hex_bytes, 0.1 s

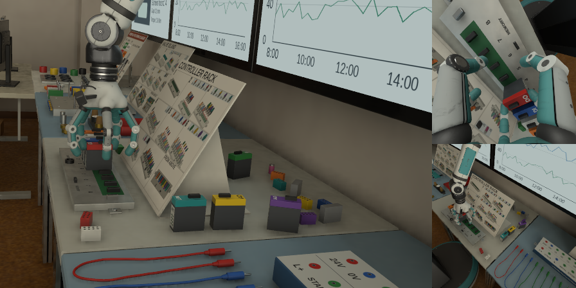R -224 304 1109, 3 100 -6, -35 7 93, 102, tips 0 -57 146, 54 -17 146, 33 49 146, -34 49 146, -55 -17 147. Base. Camera 1160, 2 24 97, 100 -9 0

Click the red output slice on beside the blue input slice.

8027EC8028008008007C48007E18008297F38008178218157E48218177D27F4800800800800
